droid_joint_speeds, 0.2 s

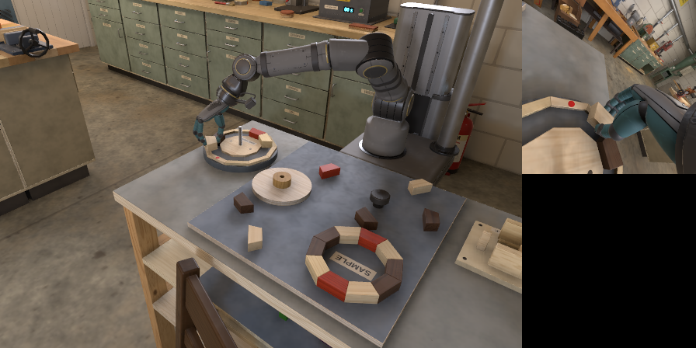R joints -8 45 -67 86 65 45 -39, 511 -320 51, 0 0 -100, 81 -58 0, 23, tips 12 21 104, 17 56 106, 3 57 105. Torso joints 428. Base. Camera 1136 350 535, -66 -52 -55, -63 78 1

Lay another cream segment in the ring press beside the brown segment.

[-0.01, 0.00, 0.00, 0.01, 0.00, -0.01, 0.00, 0.90, 0.000, 0.000, 0.000, 0.000, 0.000, 0.000, 0.000, 0.000, 0.000, 0.000, 0.000, 0.000, 0.00]
